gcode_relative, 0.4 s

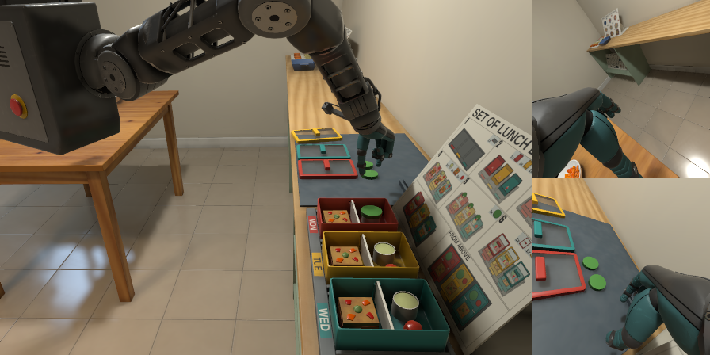R 421 -616 86, 1 0 -100, 94 -34 0, 35, tips 15 12 124, 15 81 125, 6 44 74, -10 41 66. L 381 382 238, 0 0 -100, -100 0 0, 96, tips 15 12 123, 21 -106 124, 4 -106 125, -13 -107 122. Base. Camera -469 -824 495, 77 45 -44, 49 -87 -3

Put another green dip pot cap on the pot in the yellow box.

T1 G91 G1 X86.2 Y28.1 Z-2.8 A-0.3 B-0.7 C1.3 S34.8
